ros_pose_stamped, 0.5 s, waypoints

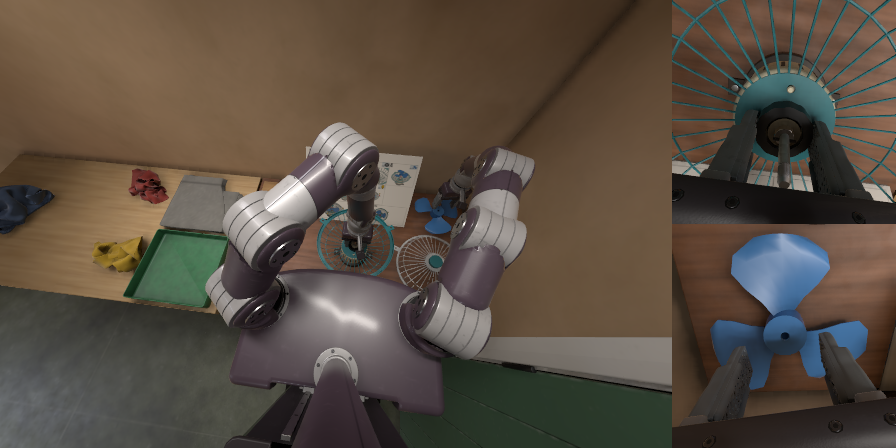R 539 -368 83, 0 0 -100, -16 99 0, 63. L 313 -24 109, 0 0 -100, 2 100 0, 48. Base. Camera 6 6 866, 45 6 -89, 13 -99 0
right_pose: {position: {x: 0.5393, y: -0.3683, z: 0.0834}, orientation: {x: 0.078, y: -0.997, z: -0.001, w: 0.002}}
right_gripper: {position: 0.0629}
left_pose: {position: {x: 0.3135, y: -0.0236, z: 0.1087}, orientation: {x: 0.012, y: 1.000, z: -0.001, w: 0.002}}
left_gripper: {position: 0.0476}
base: {forward: 0.0000, left: 0.0000, turn_left: 0.000}

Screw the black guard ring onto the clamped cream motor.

right_pose: {position: {x: 0.5394, y: -0.3673, z: 0.0833}, orientation: {x: 0.078, y: -0.997, z: -0.001, w: 0.002}}
left_pose: {position: {x: 0.3125, y: -0.0224, z: 0.1069}, orientation: {x: 0.519, y: 0.854, z: -0.002, w: 0.000}}
left_gripper: {position: 0.0375}
base: {forward: 0.0005, left: 0.0003, turn_left: 0.000}
